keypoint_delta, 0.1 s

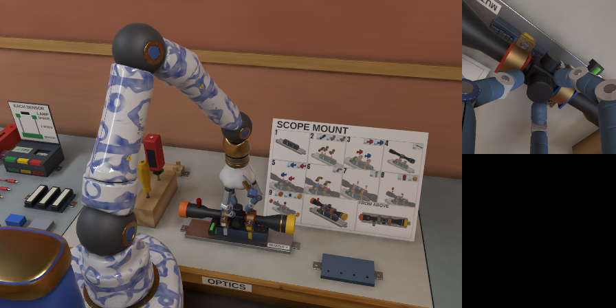R -2 800 897, 0 100 0, -99 0 13, 35, tips 0 -26 146, 22 13 147, -22 13 147. Base. Camera 915, -2 57 82, 100 3 0

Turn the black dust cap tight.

R500500500492500501509500499t500504500i495498500m504498500 B500500500
